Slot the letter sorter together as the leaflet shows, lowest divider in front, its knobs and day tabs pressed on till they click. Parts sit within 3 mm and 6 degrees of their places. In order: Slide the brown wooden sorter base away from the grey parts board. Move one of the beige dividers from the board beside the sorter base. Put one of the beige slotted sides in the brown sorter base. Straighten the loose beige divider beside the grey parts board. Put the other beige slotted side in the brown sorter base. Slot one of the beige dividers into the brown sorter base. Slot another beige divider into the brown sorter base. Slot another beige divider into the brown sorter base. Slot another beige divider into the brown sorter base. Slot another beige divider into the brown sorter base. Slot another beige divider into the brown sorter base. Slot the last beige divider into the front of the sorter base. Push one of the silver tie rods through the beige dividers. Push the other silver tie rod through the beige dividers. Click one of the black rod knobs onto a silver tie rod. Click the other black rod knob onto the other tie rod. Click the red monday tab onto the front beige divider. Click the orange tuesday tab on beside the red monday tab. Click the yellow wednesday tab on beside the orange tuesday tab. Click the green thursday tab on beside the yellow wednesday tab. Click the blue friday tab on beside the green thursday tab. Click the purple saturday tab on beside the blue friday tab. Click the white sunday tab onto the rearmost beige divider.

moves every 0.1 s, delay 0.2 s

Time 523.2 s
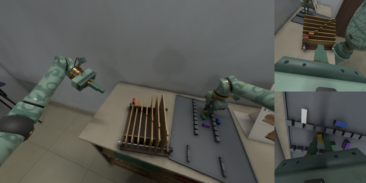C541 R614628344500600499506499400022e621552275 L458577339582550473469500405000e400573286 E500542

R500502500
hold
R500499499501500500478
hold
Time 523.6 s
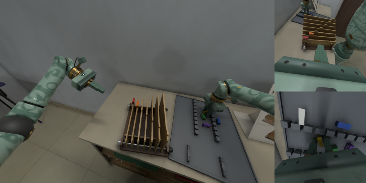C541 R614631344500600499507499400022e620554276 L458577339582550473469500405000e400573286 E500542

hold
hold
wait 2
R500492500
R498484499499499500500
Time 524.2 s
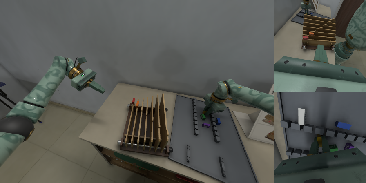C541 R614631343500600500507500400012e621554275 L458577339582550473469500405000e400573286 E500542

R491472498498494499500
R481463496497488498500
R468459494495480497500
R456461491493473495500
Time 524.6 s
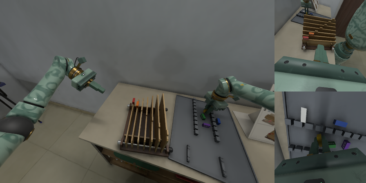C541 R612625343500600498510498401012e622551275 L458577339582550473469499405000e400573286 E500542

R449464491493468494500
R447467491493467493500
R446468491494467492500
R445467492494467491500
